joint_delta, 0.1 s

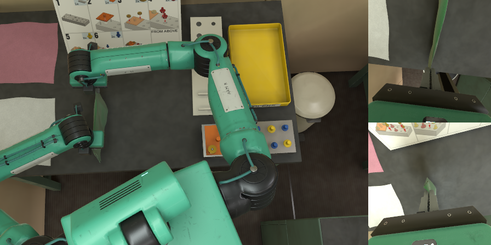R joints 72 12 -85 87 -109 89 -84, 568 43 978, 1 1 -100, -35 -93 -1, 2. L joints 59 38 -81 130 64 -97 66, 386 114 979, 0 0 -100, -37 -93 0, 3. Torso joints 759. Base. Camera 42 -64 2221, 24 -10 -97, -37 -93 0

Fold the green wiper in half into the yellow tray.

R519501512511518520506498 L520497522513536477511503
